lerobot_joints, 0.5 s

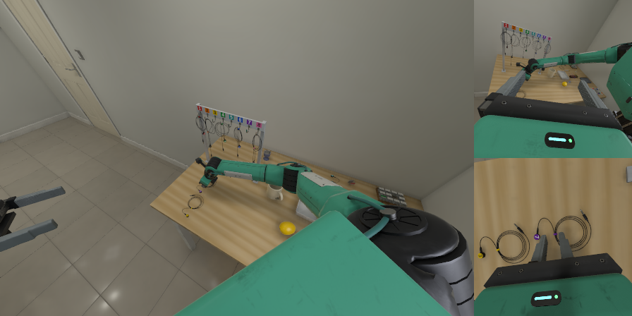R joints 48 28 -68 73 -128 55 7, 705 -146 41, 35 23 -91, 58 -81 2, 24. L joints 14 57 -3 121 129 -62 137, 474 230 465, 13 -98 -15, -97 -16 18, 110. Torso joints 766. Base. Head -29 44. Camera 128 -38 782, 63 -35 -69, -48 -88 0
{"right_j1.pos": 48.5, "right_j2.pos": 27.9, "right_j3.pos": -68.4, "right_j4.pos": 72.8, "right_j5.pos": -128.3, "right_j6.pos": 54.7, "right_j7.pos": 6.7, "right_grip.pos": 22, "left_j1.pos": 14.3, "left_j2.pos": 56.9, "left_j3.pos": -2.7, "left_j4.pos": 120.7, "left_j5.pos": 129.5, "left_j6.pos": -61.5, "left_j7.pos": 137.0, "left_grip.pos": 100, "t1.pos": 766.4, "forward.pos": 0.0, "left.pos": 0.0, "turn_left.pos": 0.0, "pan.pos": -28.8, "tilt.pos": 43.7}

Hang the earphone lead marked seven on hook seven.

{"right_j1.pos": 48.5, "right_j2.pos": 26.7, "right_j3.pos": -68.6, "right_j4.pos": 69.8, "right_j5.pos": -127.6, "right_j6.pos": 53.3, "right_j7.pos": 4.6, "right_grip.pos": 22, "left_j1.pos": 14.4, "left_j2.pos": 56.9, "left_j3.pos": -2.7, "left_j4.pos": 120.6, "left_j5.pos": 129.5, "left_j6.pos": -61.5, "left_j7.pos": 137.0, "left_grip.pos": 100, "t1.pos": 766.4, "forward.pos": 0.0, "left.pos": -0.1, "turn_left.pos": 0.0, "pan.pos": -28.8, "tilt.pos": 43.7}
